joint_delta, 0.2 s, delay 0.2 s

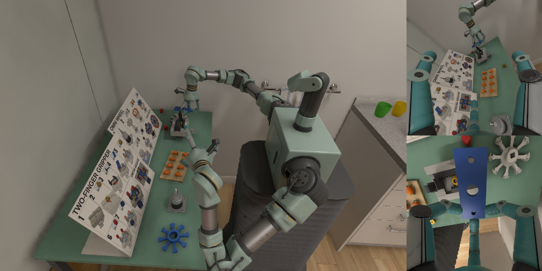R joints 90 68 -79 91 -132 119 -66, 490 -465 955, 7 0 -100, -67 -74 -5, 29, tips 0 -30 132, 25 14 132, -8 5 131. L joints 47 28 -14 133 -118 88 -124, 416 33 1121, 23 -95 -23, -97 -20 -14, 142, tips 0 82 147, 71 -41 147, -71 -41 147. Torso joints 311. Base. Camera 360 703 1711, 3 -78 -62, -100 -6 3

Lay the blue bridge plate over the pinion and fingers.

R477479498527511456453485t500510495i489487491m502498499 L500500500500499500501500 B500500500
